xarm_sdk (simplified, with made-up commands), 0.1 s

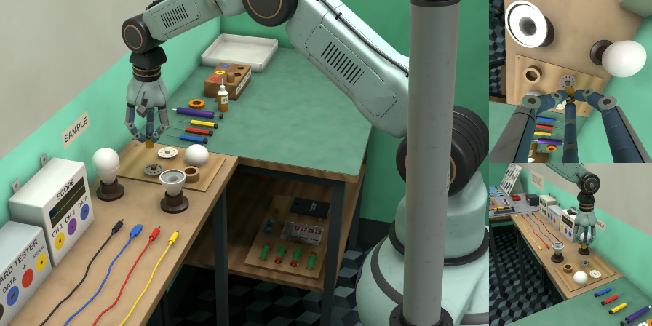R 633 -1 126, 9 0 -100, 99 9 8, 13, tips 0 -14 147, 12 8 148, -13 7 147. Camera -241 869 828, 48 -69 -54, -82 -57 0
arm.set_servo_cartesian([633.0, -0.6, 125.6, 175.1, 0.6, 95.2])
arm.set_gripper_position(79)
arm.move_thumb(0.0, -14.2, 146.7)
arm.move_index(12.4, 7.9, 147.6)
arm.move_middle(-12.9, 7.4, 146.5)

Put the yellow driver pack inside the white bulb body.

arm.set_servo_cartesian([587.8, 19.6, 126.6, 175.6, 0.5, 95.2])
arm.set_gripper_position(0)
arm.move_thumb(0.0, -7.2, 143.7)
arm.move_index(3.5, 1.0, 142.6)
arm.move_middle(-4.9, 3.4, 142.5)
